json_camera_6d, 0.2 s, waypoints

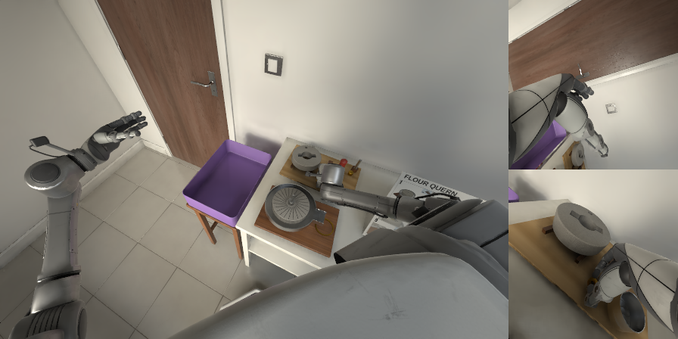R 315 58 970, 0 61 79, 32 -75 58, 6, tips 17 35 122, 18 68 123, 7 47 73, -11 44 64. L -340 -133 569, 90 -42 11, 34 53 -77, 104, tips 9 10 133, 25 -112 135, 7 -113 135, -11 -113 131. Camera 814, 0 -61 -79
{"right": {"position": [0.315, 0.058, 0.970], "rotation": [-0.947, -0.256, 0.194, 0.321, -0.748, 0.581], "gripper": 0.006, "thumb": [0.017, 0.035, 0.122], "index": [0.018, 0.068, 0.123], "middle": [0.007, 0.047, 0.073], "ring": [-0.011, 0.044, 0.064]}, "left": {"position": [-0.340, -0.133, 0.569], "rotation": [-0.267, -0.735, -0.623, 0.339, 0.534, -0.775], "gripper": 0.104, "thumb": [0.009, 0.010, 0.133], "index": [0.025, -0.112, 0.135], "middle": [0.007, -0.113, 0.135], "ring": [-0.011, -0.113, 0.131]}}

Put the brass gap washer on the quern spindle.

{"right": {"position": [0.315, 0.057, 0.970], "rotation": [-0.946, -0.257, 0.199, 0.325, -0.750, 0.576], "gripper": 0.000, "thumb": [0.018, 0.041, 0.121], "index": [0.019, 0.065, 0.122], "middle": [0.007, 0.047, 0.072], "ring": [-0.011, 0.045, 0.062]}, "left": {"position": [-0.341, -0.133, 0.569], "rotation": [-0.267, -0.735, -0.623, 0.339, 0.534, -0.775], "gripper": 0.104, "thumb": [0.009, 0.010, 0.133], "index": [0.025, -0.112, 0.135], "middle": [0.007, -0.113, 0.135], "ring": [-0.011, -0.113, 0.131]}}
